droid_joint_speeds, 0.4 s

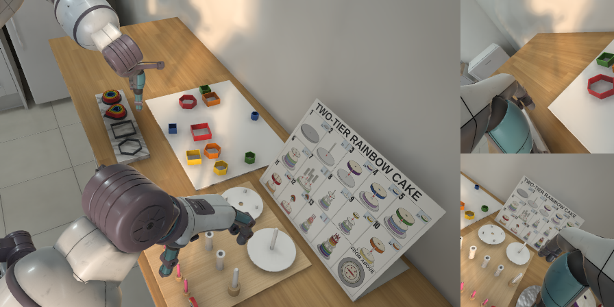R joints 131 100 -59 114 -85 87 -165, 518 -584 1127, 0 0 -100, 100 0 0, 119, tips 21 -14 152, 30 130 154, 6 130 155. L joints 155 30 -112 115 89 -106 145, 673 115 958, -1 2 -100, -38 -93 -2, 60, tips 21 -5 153, 22 -116 155, 9 -54 93. Torso joints 281. Base. Camera 339 -887 1711, 42 58 -70, 84 -54 6

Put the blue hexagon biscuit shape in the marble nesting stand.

[0.00, 0.00, 0.00, 0.00, 0.00, 0.00, 0.00, 0.00, 0.000, 0.000, 0.000, 0.000, 0.000, 0.000, 0.000, 0.000, 0.000, -0.12, -0.24, 0.00, -0.51, -0.45, 0.48, -1.02, 0.70, 0.000, -0.033, 0.000, 0.000, 0.037, 0.000, 0.000, 0.000, 0.000, 0.002, 0.000, 0.000, 0.000]
